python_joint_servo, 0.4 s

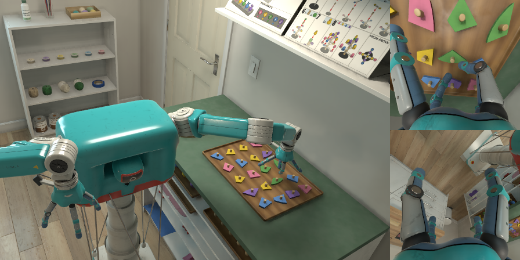R joints 115 78 -77 117 125 -98 -24, 341 -245 323, 0 0 -100, 0 100 0, 126, tips 0 -73 123, 72 0 123, 0 72 123, -72 0 123. L joints 103 47 126 93 71 63 34, 236 690 79, -1 1 -100, -82 58 1, 21, tips 0 17 123, 96 0 109, 0 -17 123, -92 0 112. Torso joints 447. Base. Camera 1044 -319 1094, -69 44 -57, 48 87 9
right.servo_j([2.007, 1.355, -1.340, 2.049, 2.187, -1.702, -0.410])
right.gripper.move(0.126)
right.move_thumb(0.000, -0.073, 0.123)
right.move_index(0.072, 0.000, 0.123)
right.move_middle(0.000, 0.072, 0.123)
right.move_ring(-0.072, 0.000, 0.123)
left.servo_j([1.792, 0.822, 2.205, 1.624, 1.246, 1.104, 0.594])
left.gripper.move(0.021)
left.move_thumb(0.000, 0.017, 0.123)
left.move_index(0.096, 0.000, 0.109)
left.move_middle(0.000, -0.017, 0.123)
left.move_ring(-0.092, 0.000, 0.112)
torso.move(0.447)
base.move(0.000, 0.000, 0.000)

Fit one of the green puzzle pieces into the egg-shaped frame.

right.servo_j([2.007, 1.356, -1.340, 2.050, 2.187, -1.702, -0.410])
left.servo_j([1.717, 0.805, 2.282, 1.627, 1.315, 1.059, 0.714])
left.move_ring(-0.096, 0.000, 0.108)
